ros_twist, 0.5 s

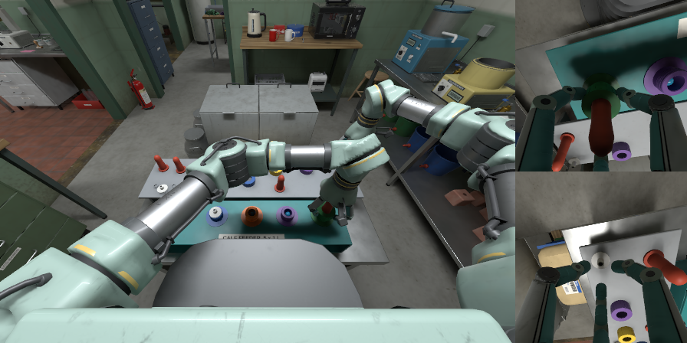R 595 -364 132, 0 0 -100, -76 65 0, 37, tips 0 -26 146, 22 13 146, -23 13 146. L 353 -214 132, 0 0 -100, -29 96 0, 48, tips 0 33 146, 28 -17 146, -27 -16 145. Base. Head 0 50. Camera 103 -4 619, 64 0 -77, 0 -100 0

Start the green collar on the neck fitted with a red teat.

right_twist: {linear: {x: 0.000, y: 0.000, z: 0.000}, angular: {x: 0.00, y: 0.00, z: 0.00}}
right_gripper: {position: 0.037}
right_thumb: {thumb_x: 0.000, thumb_y: 0.000, thumb_z: 0.000}
right_index: {index_x: 0.000, index_y: 0.000, index_z: 0.000}
right_middle: {middle_x: 0.000, middle_y: 0.000, middle_z: 0.000}
left_twist: {linear: {x: -0.003, y: 0.000, z: -0.001}, angular: {x: 0.00, y: 0.00, z: -1.79}}
left_gripper: {position: 0.034}
left_thumb: {thumb_x: 0.000, thumb_y: 0.000, thumb_z: 0.000}
left_index: {index_x: -0.001, index_y: 0.002, index_z: -0.002}
left_middle: {middle_x: -0.003, middle_y: 0.001, middle_z: 0.000}
cmd_vel: {linear: {x: 0.000, y: 0.000}, angular: {z: 0.000}}
head: {pan: 0.00, tilt: 0.00}
